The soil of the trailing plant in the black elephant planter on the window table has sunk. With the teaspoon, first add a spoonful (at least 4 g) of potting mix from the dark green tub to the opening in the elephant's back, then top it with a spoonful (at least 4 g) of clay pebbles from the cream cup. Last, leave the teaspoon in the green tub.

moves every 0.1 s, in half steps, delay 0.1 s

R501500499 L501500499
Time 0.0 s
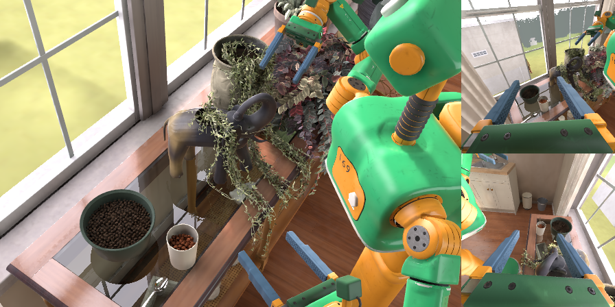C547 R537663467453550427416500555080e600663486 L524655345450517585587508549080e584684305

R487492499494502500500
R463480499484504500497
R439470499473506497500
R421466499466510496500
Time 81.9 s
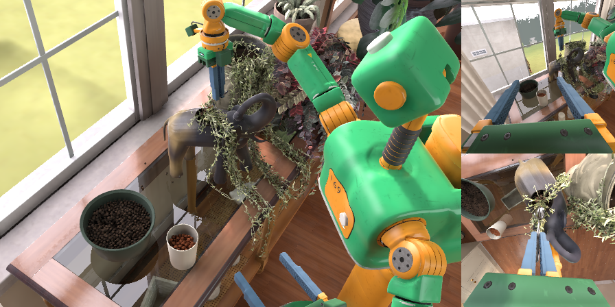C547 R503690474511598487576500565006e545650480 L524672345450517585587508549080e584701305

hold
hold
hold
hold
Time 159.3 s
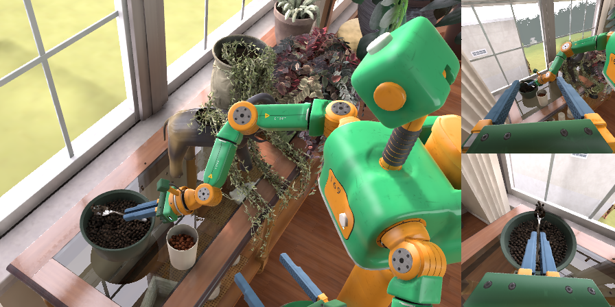C547 R448744416413549504505500600006e520683449 L524672344450517585587508549080e585701305

hold
hold
hold
hold
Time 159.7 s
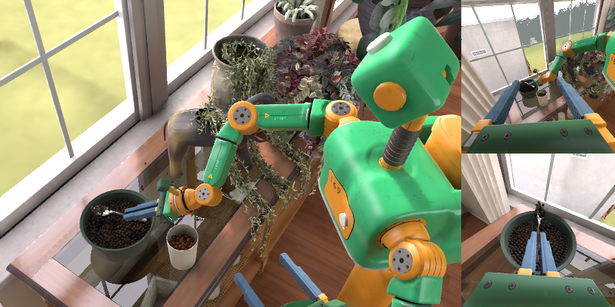C547 R448744416413549504505500600006e520683449 L524672344450517585587508549080e585701305

hold
hold
hold
hold
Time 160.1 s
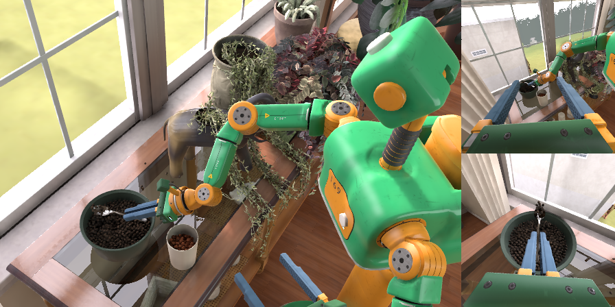C547 R448744416413549504505500600006e520683449 L524672344450517585587508549080e585701305

hold
hold
R509496502499500492500
R514494505499502480500
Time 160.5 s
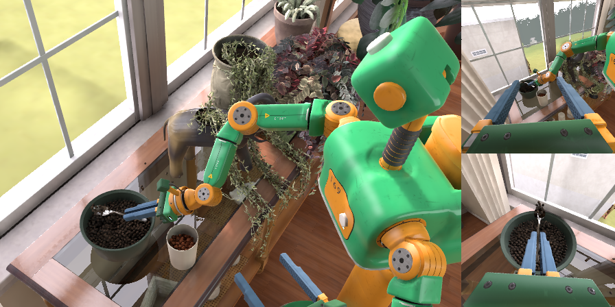C547 R448744416413549504505500600006e520682449 L524672344450517585587508549080e585701305

R517492505498502472500
R520492504498500466500
R520490504498500463500
R519488503498500463500
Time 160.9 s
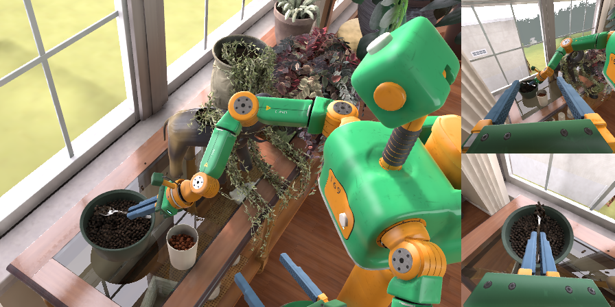C547 R452743416426567504505500600006e520674451 L524672344450517585587508549080e585701305

R517490505498500463500
R516490506498502463500
R514490505498502463500
R513490503498500463500
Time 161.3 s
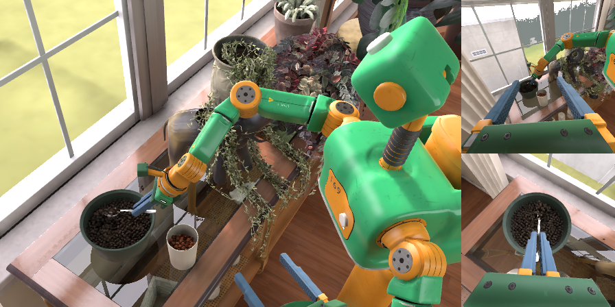C547 R455740417446584503506500600006e519669450 L524672344450517585587508549080e585701305

R511492502498500469500
R510494501499500477500
R507498501499500486500
hold
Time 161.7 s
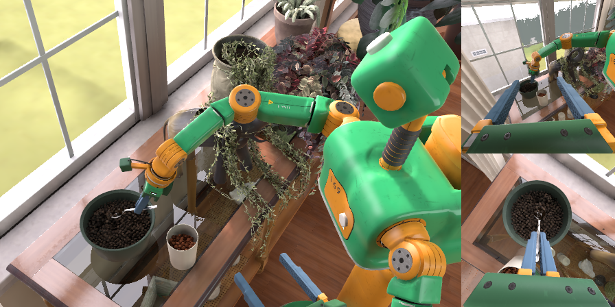C547 R456739417466594502506500600006e519670445 L524672344450517585587508549080e585701305

hold
hold
R503498503
hold
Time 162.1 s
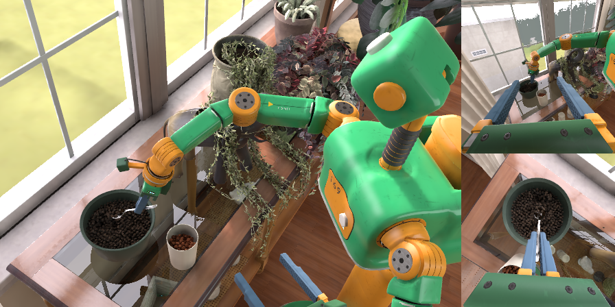C547 R456739417466594502506500600006e519670445 L524672344450517585587508549080e585701305

hold
hold
hold
hold
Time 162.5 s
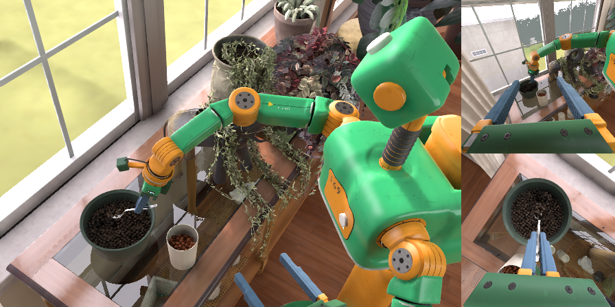C547 R456739417466594502506500600006e519670445 L524672344450517585587508549080e585701305

hold
hold
hold
hold
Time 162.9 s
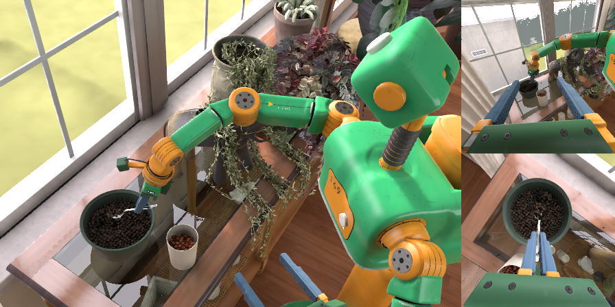C547 R456739417466594502506500600006e519670445 L524672344450517585587508549080e585701305

hold
hold
hold
hold
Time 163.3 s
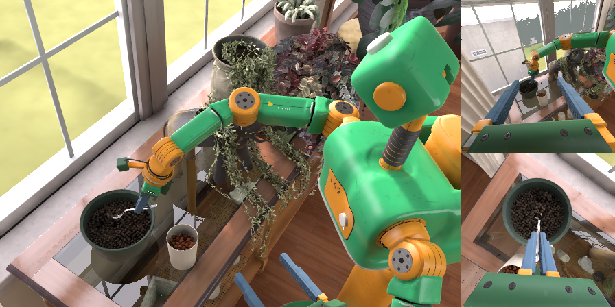C547 R456739417466594502506500600006e519670445 L524672344450517585587508549080e585701305

hold
hold
hold
hold
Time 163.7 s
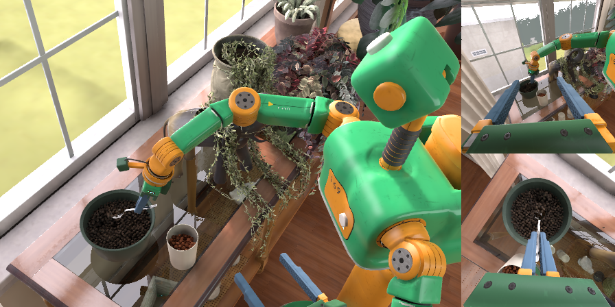C547 R456739417466594502506500600006e519670445 L524672344450517585587508549080e585701305

hold
hold
hold
hold
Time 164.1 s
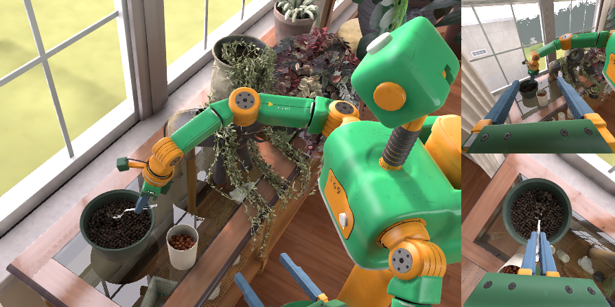C547 R456739417466594502506500600006e519670445 L524672344450517585587508549080e585701305

hold
hold
hold
hold
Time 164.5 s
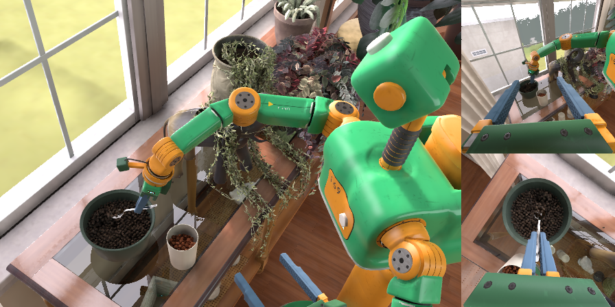C547 R456739417466594502506500600006e519670445 L524672344450517585587508549080e585701305

hold
hold
hold
hold
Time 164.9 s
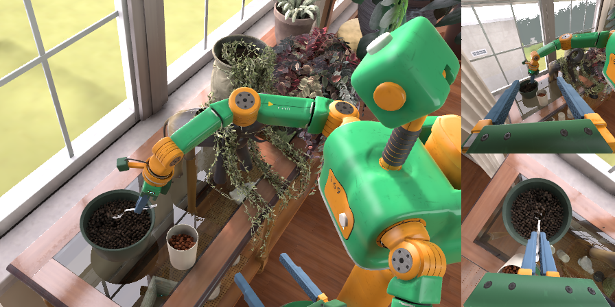C547 R456739417466594502506500600006e519670445 L524672344450517585587508549080e585701305

hold
hold
hold
hold
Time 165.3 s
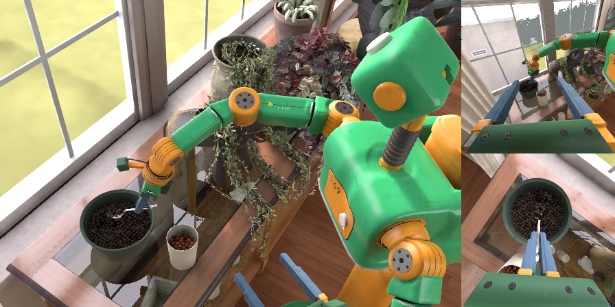C547 R456739417466594502506500600006e519670445 L524672344450517585587508549080e585701305

hold
hold
hold
hold
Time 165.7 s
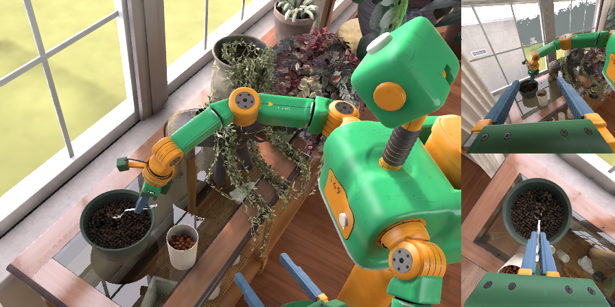C547 R456739417466594502506500600006e519670445 L524672344450517585587508549080e585701305

hold
hold
hold
hold
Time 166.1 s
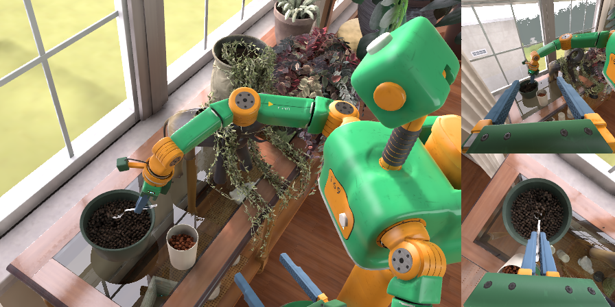C547 R456739417466594502506500600006e519670445 L524672344450517585587508549080e585701305

hold
hold
hold
hold
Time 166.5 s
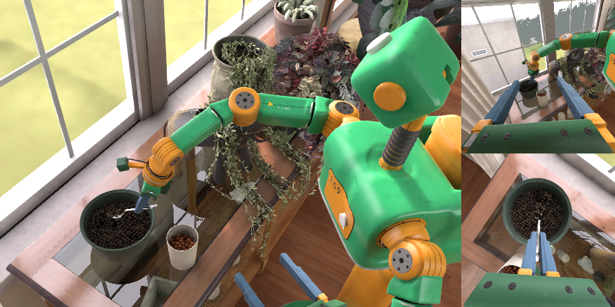C547 R456739417466594502506500600006e519670445 L524672344450517585587508549080e585701305

hold
hold
hold
hold
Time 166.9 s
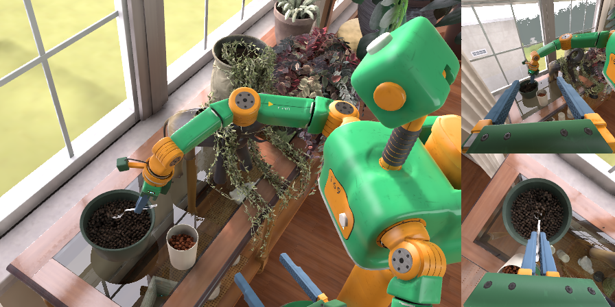C547 R456739417466594502506500600006e519670445 L524672344450517585587508549080e585701305

hold
hold
hold
hold
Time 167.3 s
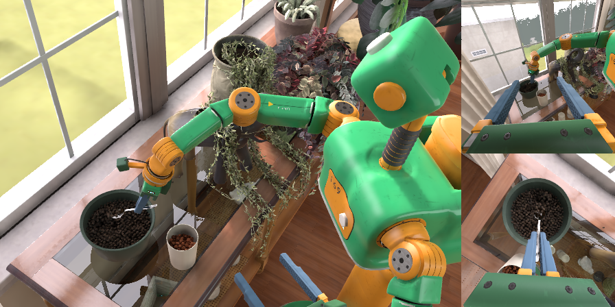C547 R456739417466594502506500600006e519670445 L524672344450517585587508549080e585701305

hold
hold
hold
hold
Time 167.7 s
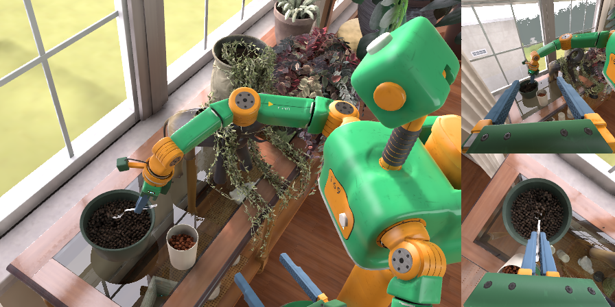C547 R456739417466594502506500600006e519670445 L524672344450517585587508549080e585701305

hold
hold
hold
hold
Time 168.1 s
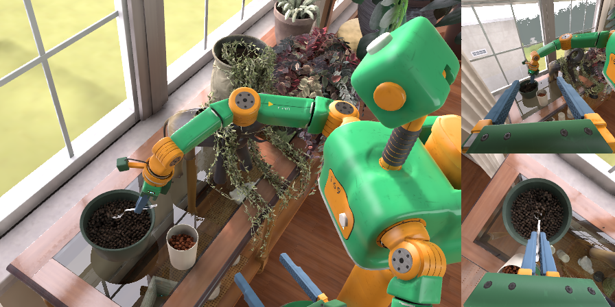C547 R456739417466594502506500600006e519670445 L524672344450517585587508549080e585701305

hold
hold
hold
hold
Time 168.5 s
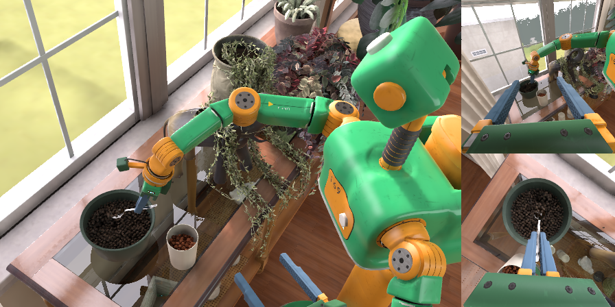C547 R456739417466594502506500600006e519670445 L524672344450517585587508549080e585701305

hold
hold
hold
hold
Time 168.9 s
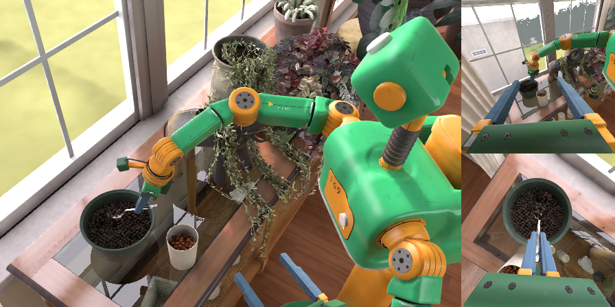C547 R456739417466594502506500600006e519670445 L524672344450517585587508549080e585701305

hold
hold
hold
hold
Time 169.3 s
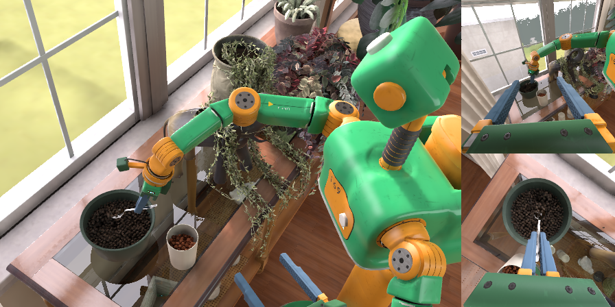C547 R456739417466594502506500600006e519670445 L524672344450517585587508549080e585701305

hold
hold
hold
hold
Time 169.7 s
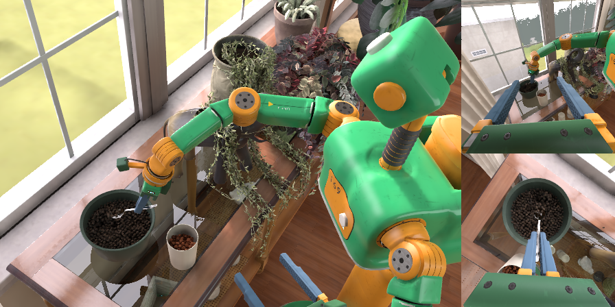C547 R456739417466594502506500600006e519670445 L524672344450517585587508549080e585701305

hold
hold
hold
hold
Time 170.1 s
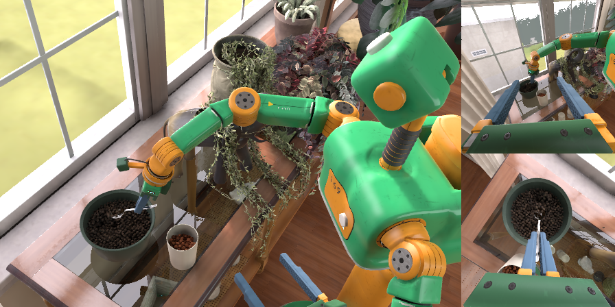C547 R456739417466594502506500600006e519670445 L524672344450517585587508549080e585701305

hold
hold
hold
R511498502500500494500
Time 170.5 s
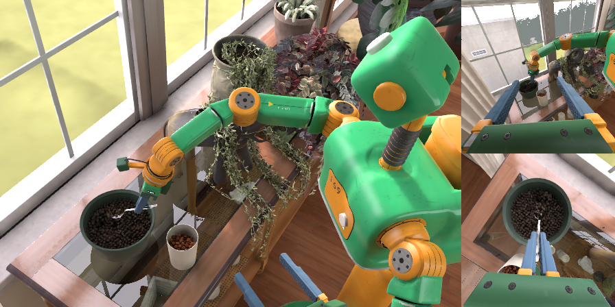C547 R456739417466594502506500600006e519670445 L524672344450517585587508549080e585701305

R521496503499500489500
R530494505499500480500
R536492505498500475500
R534494504499500477500
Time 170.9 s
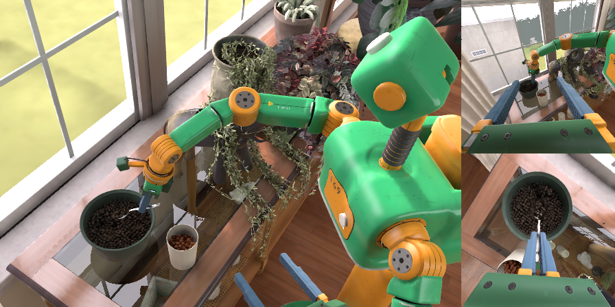C547 R461738418478598501506500600006e518670443 L524672344450517585587508549080e585701305

R527496503499500483500
hold
R507498501
hold
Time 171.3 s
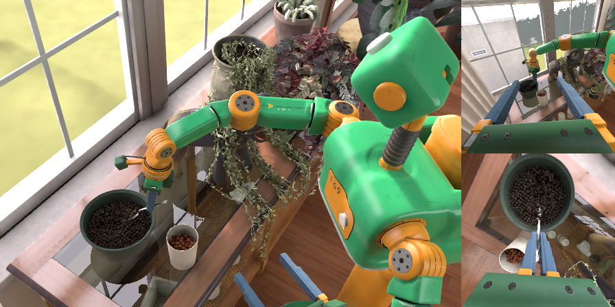C547 R464737418486599501505500600006e518670442 L524672344450517585587508549080e585701305

R504498501500500500500
hold
hold
R503500503
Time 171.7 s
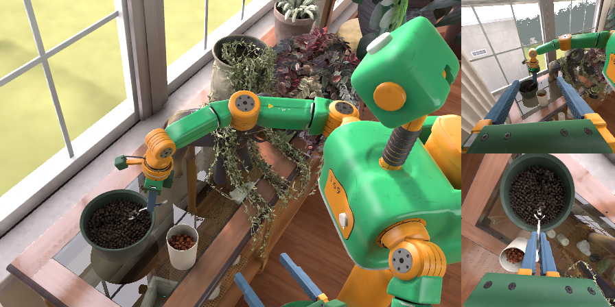C547 R465737418486599501505500600006e518670441 L524672344450517585587508549080e585701305

hold
hold
hold
hold
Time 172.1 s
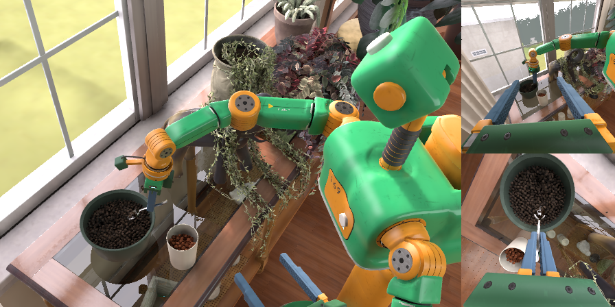C547 R464737418486599501505500600006e518670441 L524672344450517585587508549080e585701305

hold
hold
hold
hold
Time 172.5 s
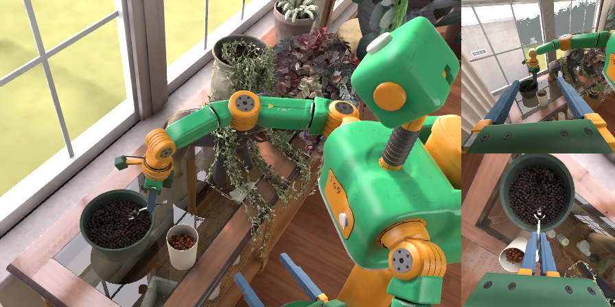C547 R464737418486599501505500600006e518670441 L524672344450517585587508549080e585701305

hold
hold
hold
hold
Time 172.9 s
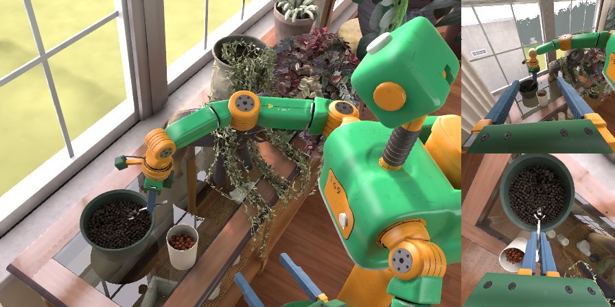C547 R464737418486599501505500600006e518670441 L524672344450517585587508549080e585701305

hold
hold
hold
hold
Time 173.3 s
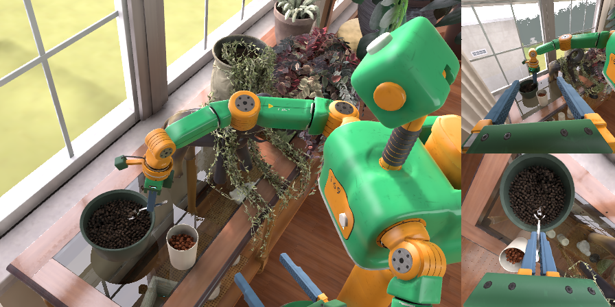C547 R464737418486599501505500600006e518670441 L524672344450517585587508549080e585701305

hold
hold
hold
hold
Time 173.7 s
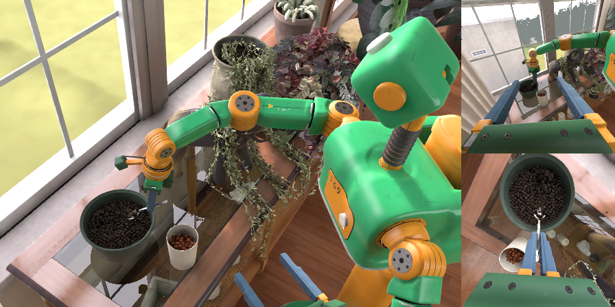C547 R464737418486599501505500600006e518670441 L524672344450517585587508549080e585701305

hold
hold
hold
hold
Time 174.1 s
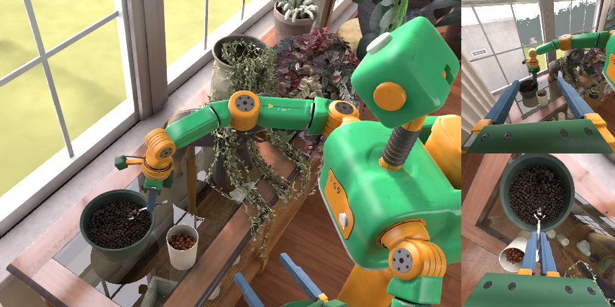C547 R464737418486599501505500600006e518670441 L524672344450517585587508549080e585701305

hold
hold
hold
hold
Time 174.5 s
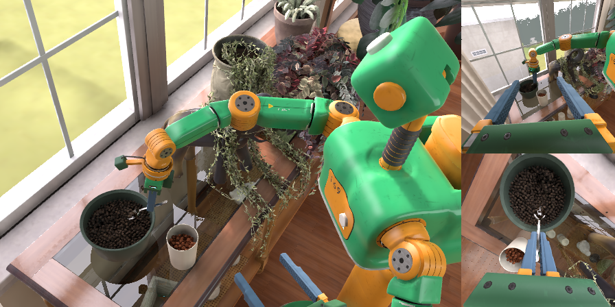C547 R464737418486599501505500600006e518670441 L524672344450517585587508549080e585701305

hold
hold
hold
hold
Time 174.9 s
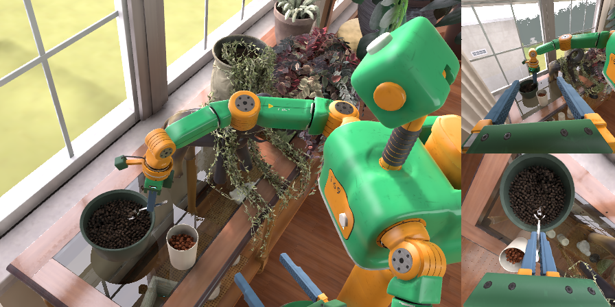C547 R464737418486599501505500600006e518670441 L524672344450517585587508549080e585701305

hold
hold
hold
hold
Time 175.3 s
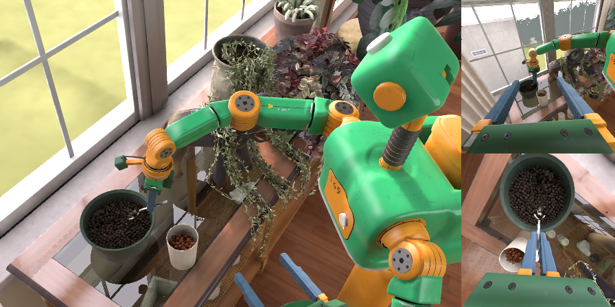C547 R464737418486599501505500600006e518670441 L524672344450517585587508549080e585701305

hold
hold
hold
hold
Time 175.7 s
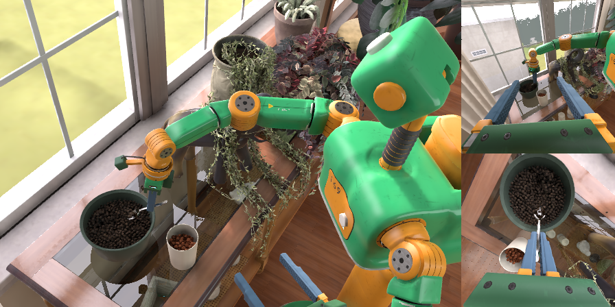C547 R464737418486599501505500600006e518670441 L524672344450517585587508549080e585701305

hold
hold
hold
hold
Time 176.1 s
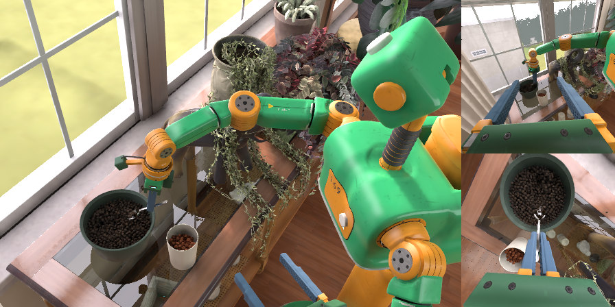C547 R464737418486599501505500600006e518670441 L524672344450517585587508549080e585701305

hold
hold
hold
hold
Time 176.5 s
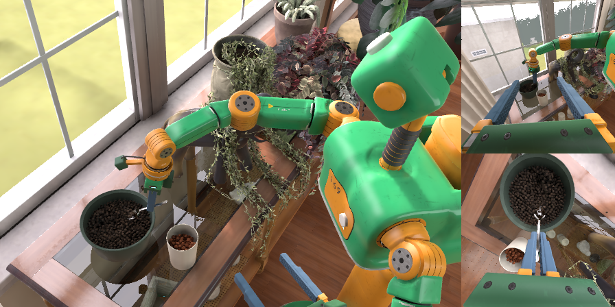C547 R464737418486599501505500600006e518670441 L524672344450517585587508549080e585701305

hold
hold
hold
hold
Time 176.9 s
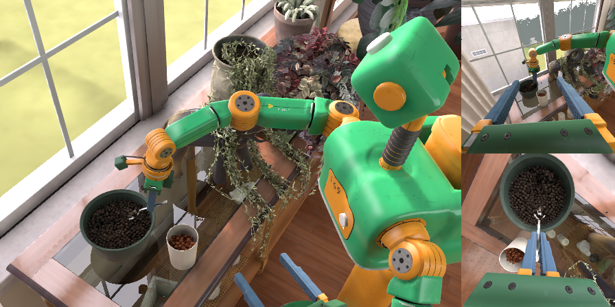C547 R464737418486599501505500600006e518670441 L524672344450517585587508549080e585701305

hold
hold
hold
hold
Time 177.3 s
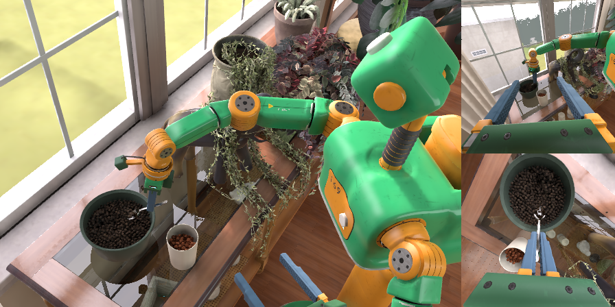C547 R464737418486599501505500600006e518670441 L524672344450517585587508549080e585701305

hold
hold
hold
hold
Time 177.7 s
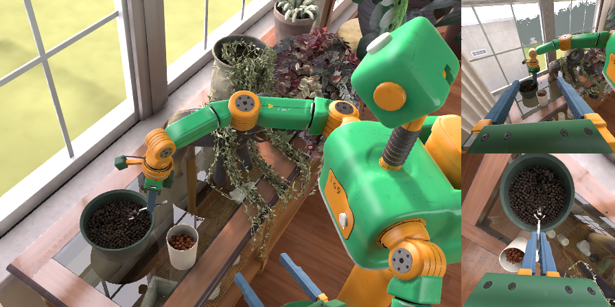C547 R464737418486599501505500600006e518670441 L524672344450517585587508549080e585701305

hold
hold
hold
hold
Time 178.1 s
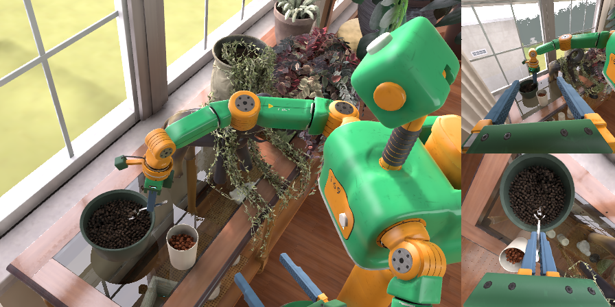C547 R464737418486599501505500600006e518670441 L524672344450517585587508549080e585701305

hold
hold
hold
hold
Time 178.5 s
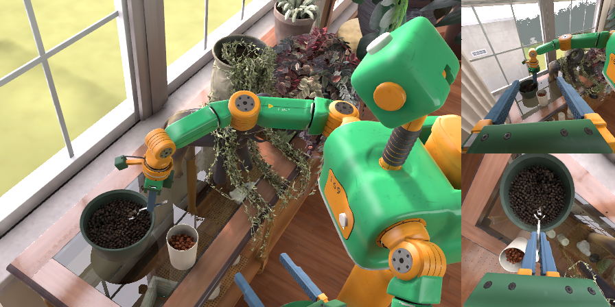C547 R464737418486599501505500600006e518670441 L524672344450517585587508549080e585701305

hold
hold
hold
hold
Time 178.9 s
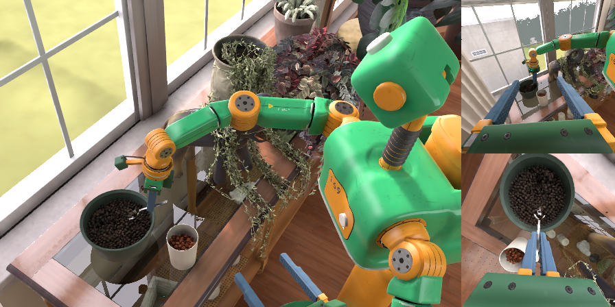C547 R464737418486599501505500600006e518670441 L524672344450517585587508549080e585701305

hold
hold
hold
hold
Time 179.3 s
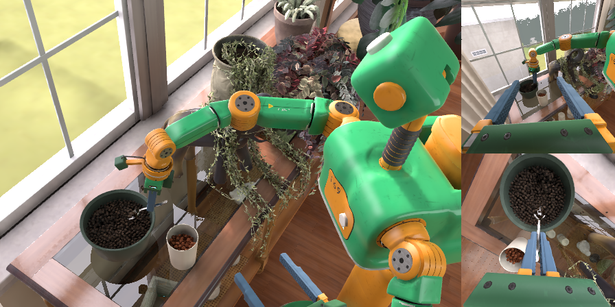C547 R464737418486599501505500600006e518670441 L524672344450517585587508549080e585701305

hold
hold
hold
hold
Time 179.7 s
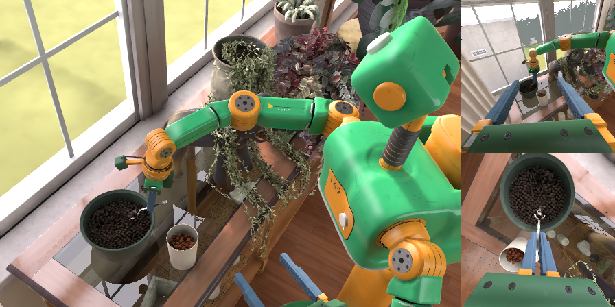C547 R464737418486599501505500600006e518670441 L524672344450517585587508549080e585701305

hold
hold
hold
hold
